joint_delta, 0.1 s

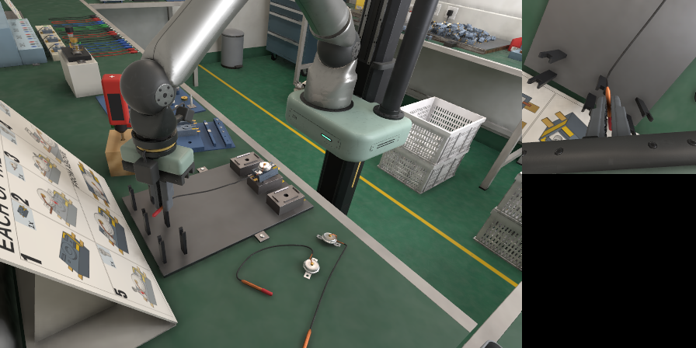R joints -17 48 0 79 0 54 -21, 632 177 86, 0 0 -100, -61 79 0, 5. Torso joints 465. Base. Camera 772 632 503, -50 -63 -60, -82 57 8

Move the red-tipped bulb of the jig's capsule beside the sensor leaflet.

R495499488502511496541499
